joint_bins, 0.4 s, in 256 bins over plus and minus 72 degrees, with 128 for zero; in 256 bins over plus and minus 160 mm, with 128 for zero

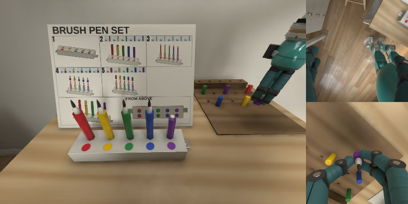R joints 39 103 -56 121 89 -62 -77, 307 -437 95, 1 0 -100, -33 94 0, 8, tips 0 -13 145, 12 13 146, -12 11 147. L joints 6 129 23 107 -47 94 -60, 313 358 418, 0 -1 -100, 1 -100 1, 126, tips 0 75 145, 12 -74 147, -12 -74 147. Torso joints 486. Base. Head -24 37. Camera 187 -35 277, 73 -33 -60, -41 -91 0

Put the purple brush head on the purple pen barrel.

142 113 136 138 127 105 96 0 128 130 127 128 125 126 128 127 127 128 128 128 128 128 128 128 255 128 128 128 128 128 128 128 128 128 128 128 128 128 128 128
